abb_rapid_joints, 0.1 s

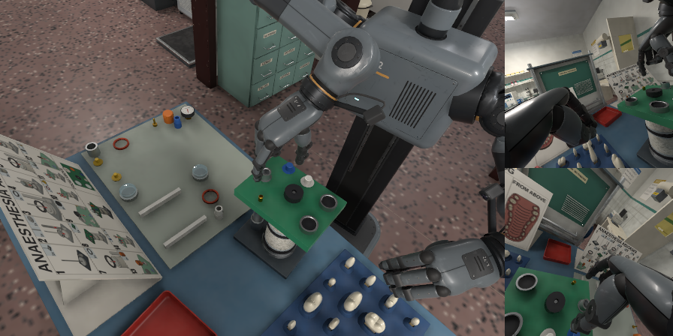R joints 115 65 -87 128 85 -93 114, 506 -74 274, 0 0 -100, 88 -48 0, 51, tips 17 -1 124, 28 90 125, 6 44 75, -13 40 66. L joints 12 43 7 135 66 -68 22, 529 178 235, 23 -53 -82, -84 31 -44, 0, tips 16 -38 123, 24 -49 124, 6 -50 124, -13 -51 121. Torso joints 609. Base. Camera 849 101 723, -53 -35 -77, -62 78 7
T_ROB_R: MoveAbsJ [115.0,64.6,-87.2,128.1,84.7,-93.2,113.8], vmax, fine, tool0;
T_ROB_R: g_MoveTo 51.2;
T_ROB_R: Set_thumb [16.9,-0.7,124.0];
T_ROB_R: Set_index [27.5,90.2,125.3];
T_ROB_R: Set_middle [5.6,43.7,74.9];
T_ROB_R: Set_ring [-13.1,40.2,66.4];
T_ROB_L: MoveAbsJ [11.6,42.6,7.3,135.4,66.0,-67.8,22.4], vmax, fine, tool0;
T_ROB_L: g_MoveTo 0.0;
T_ROB_L: Set_thumb [15.7,-38.1,123.2];
T_ROB_L: Set_index [23.6,-49.0,124.3];
T_ROB_L: Set_middle [5.6,-50.1,124.0];
T_ROB_L: Set_ring [-13.0,-51.5,121.0];
Set_torso [609.1];
Set_base [0.0,0.0,0.0];

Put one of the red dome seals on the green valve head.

T_ROB_R: MoveAbsJ [113.3,72.3,-90.6,132.2,81.5,-91.7,113.2], vmax, fine, tool0;
T_ROB_R: g_MoveTo 38.5;
T_ROB_R: Set_thumb [16.9,9.8,113.9];
T_ROB_R: Set_index [27.0,82.5,115.0];
T_ROB_R: Set_middle [5.6,43.8,75.1];
T_ROB_R: Set_ring [-13.2,40.2,66.6];
T_ROB_L: MoveAbsJ [11.4,42.6,7.4,135.5,66.0,-67.8,22.3], vmax, fine, tool0;
T_ROB_L: Set_thumb [15.8,-41.2,122.4];
T_ROB_L: Set_index [23.6,-51.9,124.3];
T_ROB_L: Set_middle [5.6,-49.9,123.3];
T_ROB_L: Set_ring [-13.5,-52.1,121.1];
